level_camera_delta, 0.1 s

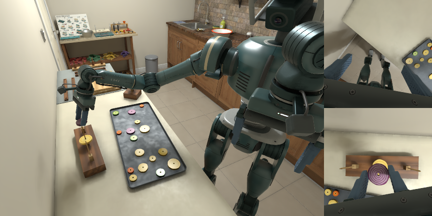R -352 501 622, -27 93 -25, -67 0 74, 43. L 211 286 257, 0 100 0, -80 0 60, 110. Base. Camera 690, 0 57 82, 100 0 0

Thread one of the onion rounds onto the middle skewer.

R496507494499500501498 L500500500
